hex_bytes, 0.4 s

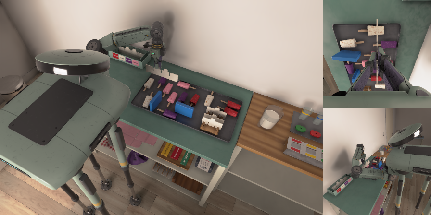R -11 937 1044, 1 100 -1, 44 0 90, 2. Base. Camera 1124, 1 79 61, 100 -2 0

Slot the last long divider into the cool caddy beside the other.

CFDA2D7DD800800800FFE800800800
